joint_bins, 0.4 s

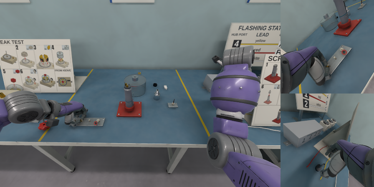R joints 80 10 12 88 -38 -112 44, 575 -414 86, 0 0 -100, 17 -99 0, 54, tips 15 13 124, 24 81 125, 6 81 125, -10 40 66. L joints 108 77 -90 118 60 -44 31, 499 273 2, 0 0 -100, -94 35 0, 0, tips 18 -36 106, 19 -55 108, 7 -44 69, -10 -41 61. Torso joints 308. Base. Head 0 40. Camera 202 0 418, 77 0 -64, 0 -100 0

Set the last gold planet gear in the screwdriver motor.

128 128 128 128 128 128 128 144 128 128 128 128 128 128 128 128 128 128 128 128 140 129 140 135 145 108 125 0 128 128 128 128 128 128 128 128 128 128 128 127 128 128 128 128 128 128
